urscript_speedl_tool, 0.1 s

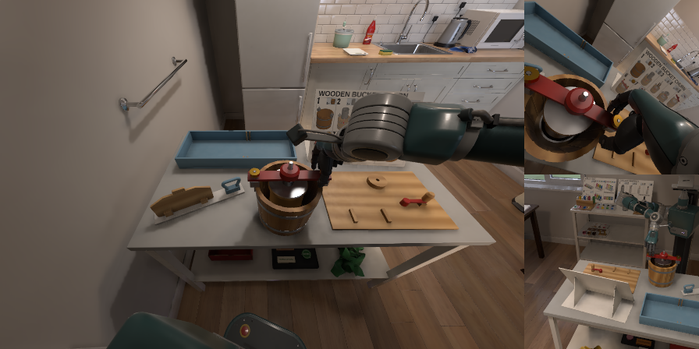R 147 326 310, 0 100 -1, 8 1 100, 47, tips 15 16 124, 24 77 125, 6 79 125, -10 41 66, -21 39 60. Base. Camera 542, 0 73 68, 100 0 0

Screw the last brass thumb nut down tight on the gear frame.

speedl(in_tool([-0.120, -0.002, 0.001, 0.00, 0.00, 0.00]), a=5)
rq_move(130)
set_thumb([0.000, 0.000, 0.000])
set_index([0.000, 0.000, 0.000])
set_middle([0.000, 0.000, 0.000])
set_ring([0.000, 0.000, 0.000])
set_little([0.000, 0.000, 0.000])
set_base([0.000, 0.000, 0.00])
